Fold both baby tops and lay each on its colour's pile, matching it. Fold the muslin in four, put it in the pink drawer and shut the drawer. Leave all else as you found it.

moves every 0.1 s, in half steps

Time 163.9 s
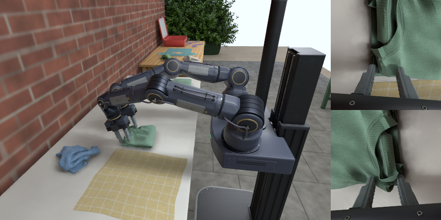C527 R448658505526597495405526516036e507580525 L444659474526597495595474483036e492575439

R470496503504500520500 L469496506504500520500
R474492505503500518500 L474492505503500518500
R478484504503500516500 L478484504503500514500
R488474502 L488474502501500508500
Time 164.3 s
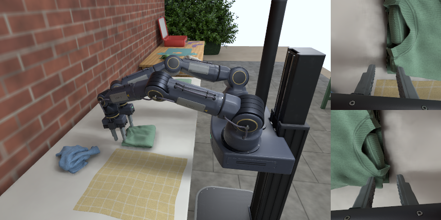C527 R443656506514599497402514517036e508577526 L438657475515599497597485483036e493572439

R500468500 L500470502
R512468498499500496500 L512470500500500498500
R522474496499500492500 L522474496499500494500
R526484495 L525484493499500492500
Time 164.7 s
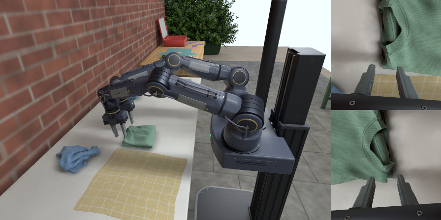C527 R445651505517599497403517517036e509573526 L441651475517599497597483483036e494568438

R526494497499500496500 L524492496499500494500
R518500499499500496500 L518498497
hold
hold
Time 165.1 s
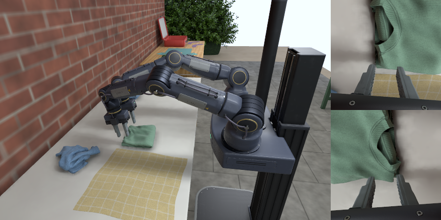C527 R447651505519598497403519517036e509571527 L443651474519598496597481483036e495566437

hold
R504500499500500500512 L502500500500500500512
R502510500 L502512500
R500522500 L504524501
R500528502 L504528501
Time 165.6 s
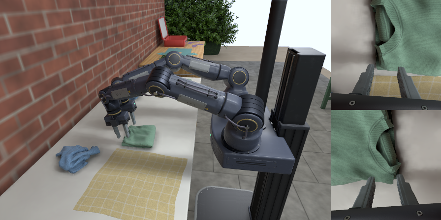C527 R447653505519598497403519517036e509572527 L443654474519598496597481483047e494568437

R500530502 L504528499
R500530500 L504528499
R500528500 L504530499
R502528500 L504530501
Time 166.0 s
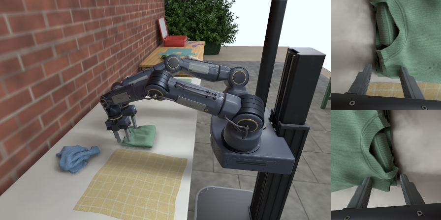C527 R447660505519598497403519517048e508577526 L443660474519598496597480483048e493571438

R500528500 L504526501
R502520500 L502518500
R502512500 L504516499
L504512499
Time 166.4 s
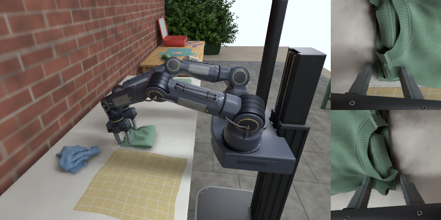C527 R447663505518598497403519517048e507579526 L444663475518598497597482483047e493572438

R502510500 L504510499
R502508502
R502506502 L504508499
hold
L502506500
R502504500
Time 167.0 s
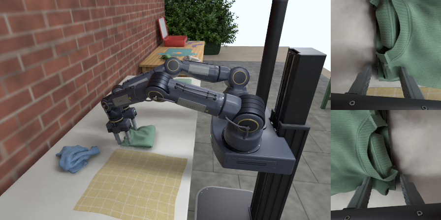C527 R447663505519598497403519517048e507579526 L444663475518598497597481483047e493573438

hold
hold
R504504499500502500460 L504506499500500500460
R506504501500502500460 L506506499500500500460
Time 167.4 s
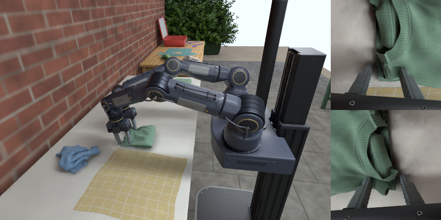C527 R447663505519598497403519517048e507579526 L444663475518598497597481483047e493572438

R510504500500500500460 L510506498500500498460
R514504499 L514504497
R518504497 L518504497
R514504497500500502490 L520502496500500500463
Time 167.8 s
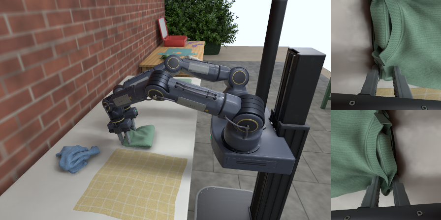C527 R449662504519598496403519517024e508577527 L446663474519598497597481483016e493571437

R512506500500500502490 L514502497
R512504500500500500490 L511506496
R512504498502500500490 L509506496
R510504498502500500490 L509504496
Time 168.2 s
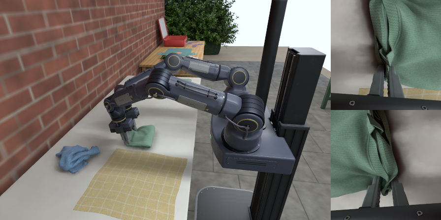C527 R450662504519598496403519517017e508574528 L447663474518598497597482483006e494568436

R508506499500500500491
R506506499500500500493 L506506497
R506504499500500500493
R506506499500500500493
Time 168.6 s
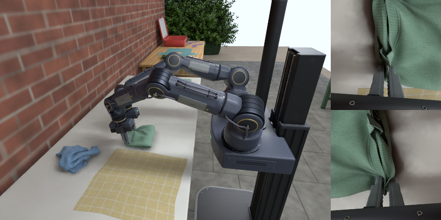C527 R450662504518598496403519517009e509574528 L447663474518598497597481483006e494568436

hold
hold
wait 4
R504506499502500500495
R506506499502500500495
